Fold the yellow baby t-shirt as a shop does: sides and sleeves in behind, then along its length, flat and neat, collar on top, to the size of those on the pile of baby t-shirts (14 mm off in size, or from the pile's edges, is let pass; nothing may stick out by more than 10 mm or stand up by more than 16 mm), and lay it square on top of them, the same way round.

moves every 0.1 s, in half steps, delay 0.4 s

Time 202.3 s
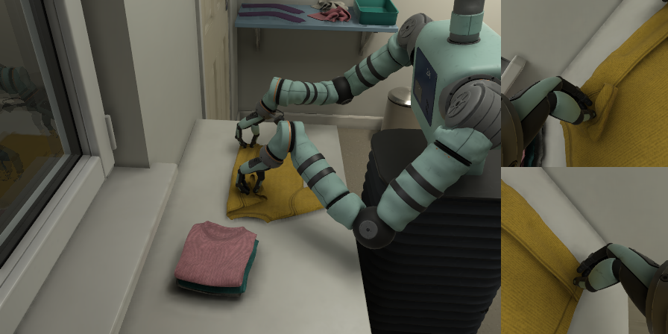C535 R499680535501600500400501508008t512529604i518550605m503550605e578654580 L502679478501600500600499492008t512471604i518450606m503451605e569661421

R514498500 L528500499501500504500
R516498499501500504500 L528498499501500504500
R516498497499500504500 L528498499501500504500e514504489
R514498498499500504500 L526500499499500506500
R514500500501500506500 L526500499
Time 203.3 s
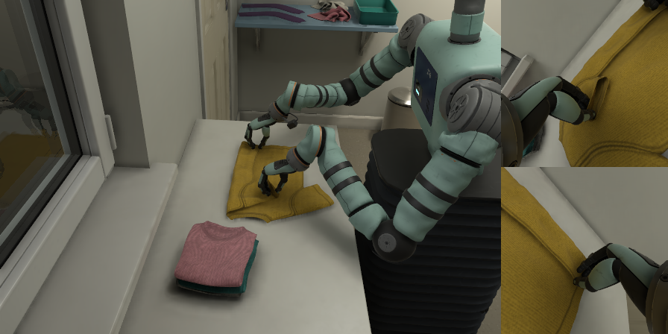C535 R506681534492600501401492508008t512529604i518550605m503550605e584657583 L517680478492600501599508492008t512471604i518450606m503451605e580666417

R538456499t501498500i500502500m500503500 L537456492t500502500i500498500m500498500
R545458500t501495500i500505500m500505500 L541456489t500506500i500495500m500495500e519510515
R543464501 L536462488i500496500
R527478501t500497500 L523478492
hold
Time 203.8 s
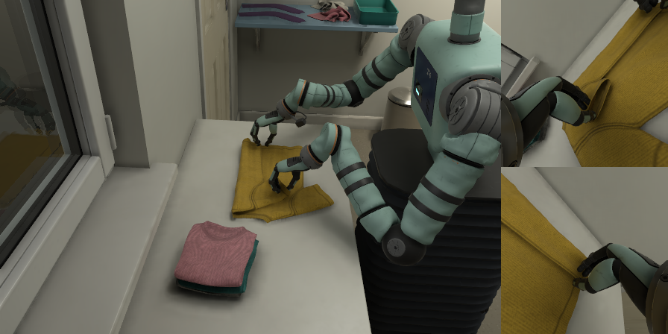C535 R513674534489599501401489508016t512525604i518554605m503554605e588659584 L525674477490599501599510492016t512474604i518447606m503447605e586669418

R502498498
hold
L502496500
hold
hold
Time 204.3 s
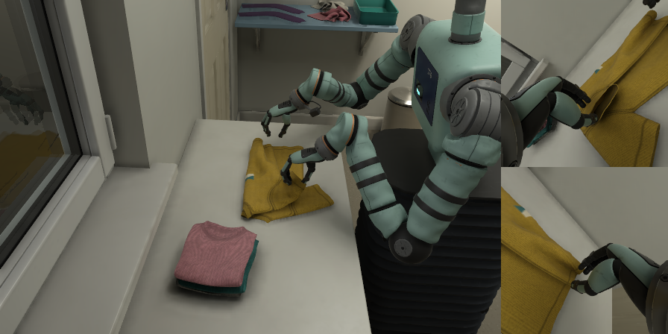C535 R518669534489599501401489508023t513521604i518557605m503558605e590660583 L530669475490599501599510492024t512479604i518443606m503443605e588670420

hold
R504498499501500504500t500499500i500501500m500501500 L504498499501500506500t500502500i500498500m500498500
R508498497500500510500t500497500i500502500m500502500 L508498501502500512500m500497500
R511498496500500514500i500502500 L512498500500500514500t500505500i500495500m500495500
R511500496501500518500i500502500m500502500e515498518 L514498500501500516500t500502500i500498500m500498500
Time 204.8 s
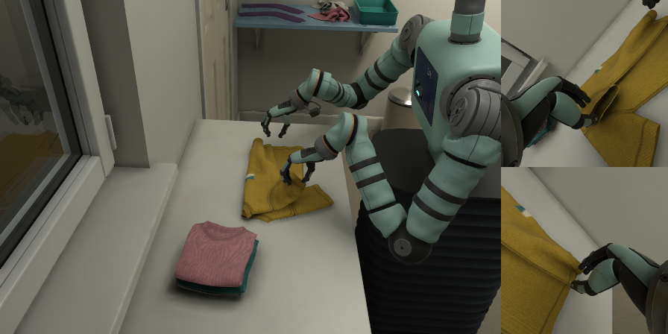C535 R519670534489599501401489508024t513521604i518557605m503558605e590660583 L530669475490599501599510492024t512479604i518443606m503443605e588670420

R511502494501500520500t500498500i500502500m500502500e518498519 L514498502501500520500t500506500i500494500m500494500
R513502494502500522500t500498500i500503500m500502500e521500517 L513500502502500522500t500502500i500498500m500498500
R511504494502500524500t500498500m500502500 L513500502502500524500t501507500i500494500m500494500
R509506494502500524500t500498500i500502500m500502500 L513500502502500526500t501502500i500499500m500499500
R507506495502500524500t500498500 L508502501502500526500t500505500i500495500m500495500
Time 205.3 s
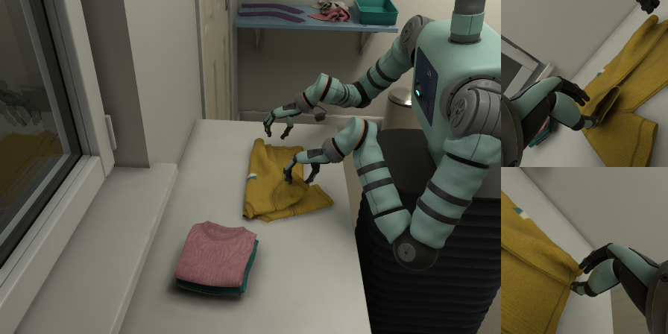C535 R520670533476597502403476508029t513519604i518560605m503560605e595661587 L532669476476597502597524492033t512483604i518438606m503438605e590669413

R507506493502500526500i500501500 L506504501502500524500t500502500i500498500m500499500e493484469
R505508493502500526500 L505506503502500524500t500504500i500496500m500496500
R503510495502500524500t500499500m500501500 L503508504502500524500t500502500i500498500m500498500
R503512495502498522500 L504510501502502522500t500502500i500498500m500498500
R503510495502498522500 L504510501501502520500
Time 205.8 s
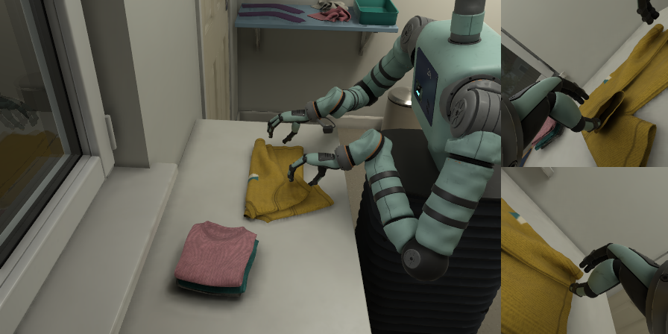C535 R522672532454589504412454507034t513516604i518563605m503563605e601661590 L534670476454589504588546493044t513489604i518432606m503432605e590666404

R502508498501500520500e505500503 L502510502501500518500t500501500
R502508498501500516500e502500502 L500510502501498516500t500501500m500499500
R502506498500500512500e504502499 L500508500502500514500
R502506498500500510500 L502506500502500510500
L502502500501500506500
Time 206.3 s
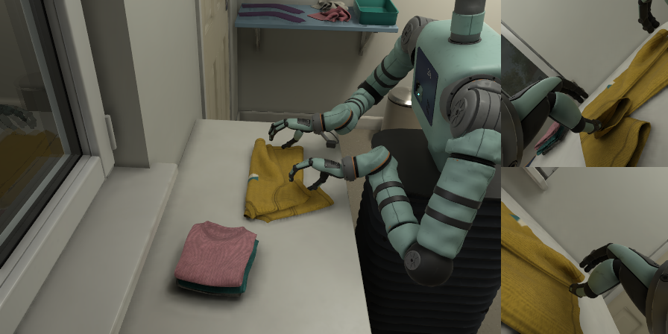C535 R521675531436577505423436506036t512515604i518563605m503564605e604661592 L534673477437577505577563494049t513491604i518430606m503430605e590664400

R502498500500500502500
L502498500
hold
hold
hold
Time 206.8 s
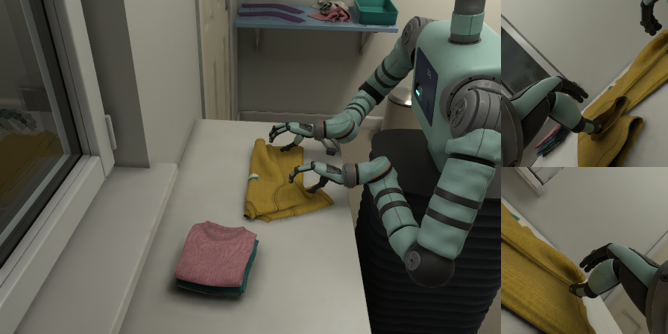C535 R521676530431572506428431506036t512515604i518563605m503564605e605661592 L533674477431572506572570495050t513492604i518430606m503429605e590664399

L496498501t500497500i500501500m500501500
L488500502t500491500i500505500m500503500
L488502500t500496500i500504500m500504500
L492502499t501489499i500507499m500505499
L498500500t500499500i500502500m500502500
L504500499t500497500i500504500m500505500
L506502499
L506502499t500494499i500505499m500502499
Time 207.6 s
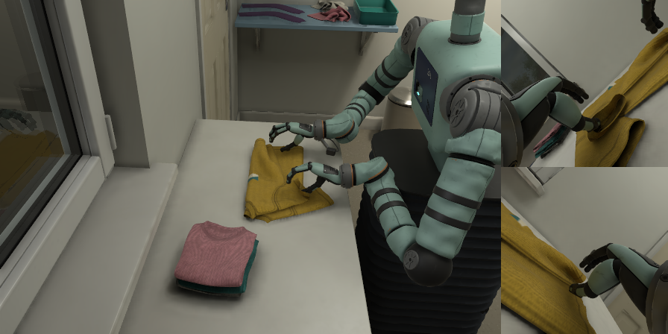C535 R521676530431572506428431506036t512515604i518563605m503564605e605661592 L531675477431572506572569495041t513486604i518434606m503432605e589664399

L506500499t500499500i500502500m500502500
L506500499t500497500i500505500m500504500
L506502499t500498501
L506502499t500497500i500505500m500505500
L506502499t500496500i500504500m500505500
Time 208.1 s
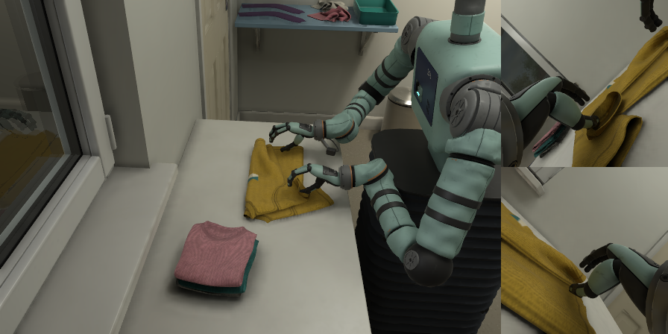C535 R521676530431572506428431506036t512515604i518563605m503564605e605661592 L532676477431572506572569495029t513480604i518440605m503437605e590664399

L506502499t500496500i500505500
L506500501t499496500m500505500
L506500501t499496500i500505500m500505500
L508502499t500496500i500505500m500505500
L508504499t500496500i500505500m500505500
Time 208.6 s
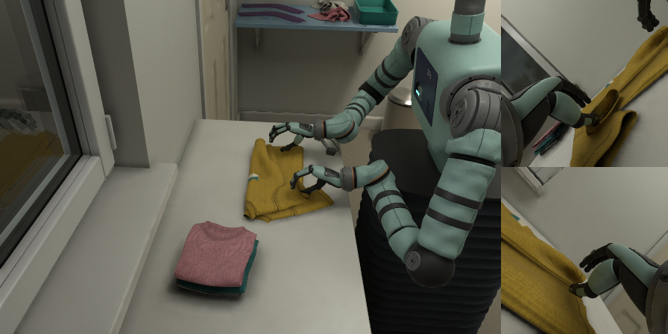C535 R521676530431572506428431506036t512515604i518563605m503564605e605661592 L533677477431572506572569495020t513477604i518446605m503444605e591664399

L506502499t500496500i500506500m500505500e496498499
Lt500496500i500506500m500505500
Lt500495500i500506499m500505500
Lt500495500i500506498m500505500
Lt500495500i500506498m500505500
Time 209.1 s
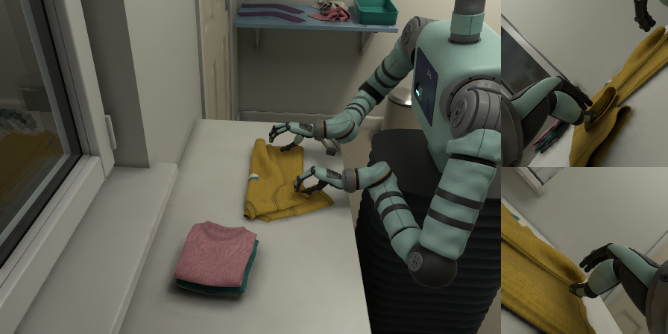C535 R521676530431572506428431506036t512515604i518563605m503564605e605661592 L534679477431572506572569495006t513471604i518453606m503452605e591664399

Lt500493500m500505500
Lt501492499i499504499m500502499
Lt503477491i498513494m501507496
Lt505462480i496523487m502514492
Lt507456473i497529482m502517490
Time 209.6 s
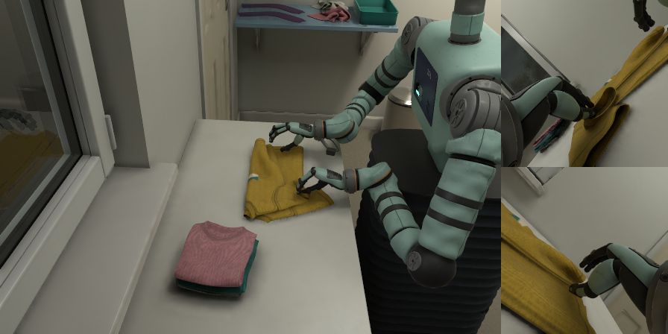C535 R521676530431572506428431506036t512515604i518563605m503564605e605661592 L534679477431572506572569495000t512468606i519457606m503458606e591664399

Lm502516491
L498492500i496526483
L494486499t507464476i496522485
L488482500t507467478
L484480501i496520487
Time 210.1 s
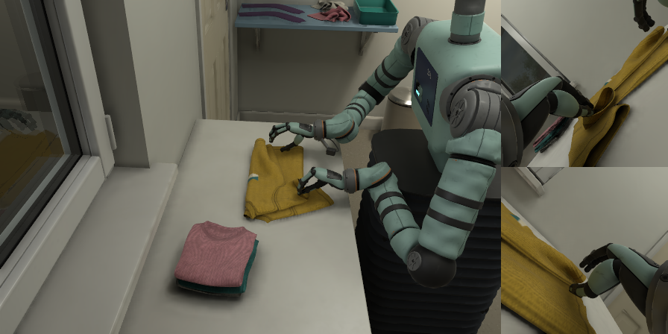C535 R521676530431572506428431506036t512515604i518563605m503564605e605661592 L534679477431572506572569495000t511461604i517463603m503460606e591664399

L482476501t507471480
L478474500
L474474501i496521486
L471474499e472490503
L469474499e470488503
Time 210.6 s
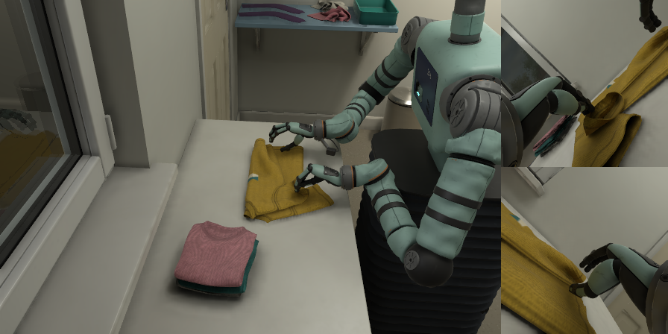C535 R521676530431572506428431506036t512515604i518563605m503564605e605661592 L531675477431572506572569494000t511453602i518464603m503462605e589663399

L465472500e472488505
L464476502t501510503i500494501m500496500e474488504
L464482502t501510504i501494501e474488504
L466488502i501494500m500498500e476490504
L467494500t501503502i501499500m500502499e478490504
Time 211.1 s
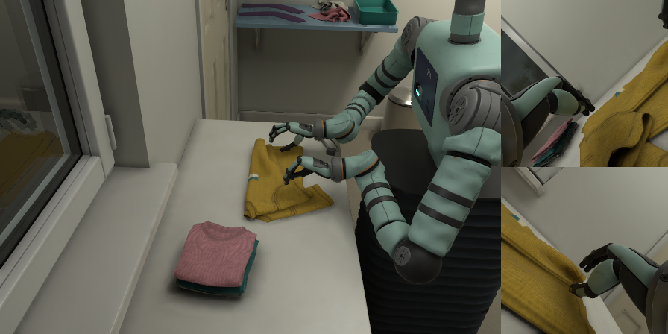C535 R521676530431572506428431506036t512515604i518563605m503564605e605661592 L523669477431572506572569495000t511453602i518464603m503462605e582661400

L469496499t500510503i502496502m500501500e480490503
L474496501t499510503e482492503
L478496502e484492503
L482498501t498509503i501497501
L488498500
